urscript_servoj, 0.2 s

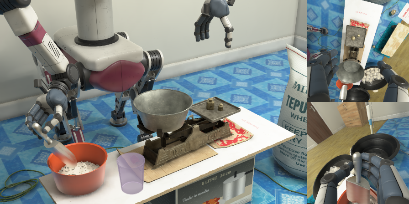R joints 109 36 30 99 7 92 89, 619 -438 514, 69 -62 -37, -72 -65 -26, 16, tips 0 -18 144, 23 16 146, 0 16 146, -23 13 146. L joints 130 44 71 108 87 74 75, 625 197 681, 0 0 -100, 98 17 0, 100, tips 0 59 145, 23 -58 147, 0 -58 147, -23 -58 147. Torso joints 24. Camera 1767 -693 1145, -78 44 -44, 50 87 -3
servoj([1.9041, 0.6326, 0.5170, 1.7307, 0.1177, 1.6133, 1.5486]) # right
rq_move(224) # right
set_thumb([0.000, -0.018, 0.144]) # right
set_index([0.023, 0.016, 0.146]) # right
set_middle([0.000, 0.016, 0.146]) # right
set_ring([-0.023, 0.013, 0.146]) # right
servoj([2.2618, 0.7650, 1.2467, 1.8918, 1.5244, 1.2905, 1.3004]) # left
rq_move(54) # left
set_thumb([0.000, 0.059, 0.145]) # left
set_index([0.023, -0.058, 0.147]) # left
set_middle([0.000, -0.058, 0.147]) # left
set_ring([-0.023, -0.058, 0.147]) # left
set_torso([0.024])

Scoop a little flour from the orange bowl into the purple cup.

servoj([1.8504, 0.6291, 0.5235, 1.6581, 0.0842, 1.5428, 1.5977]) # right
rq_move(253) # right
set_thumb([0.000, 0.006, 0.132]) # right
set_index([0.023, 0.004, 0.142]) # right
set_middle([0.000, 0.003, 0.141]) # right
set_ring([-0.023, -0.001, 0.140]) # right
rq_move(52) # left
set_thumb([0.000, 0.060, 0.145]) # left
set_middle([0.000, -0.059, 0.147]) # left
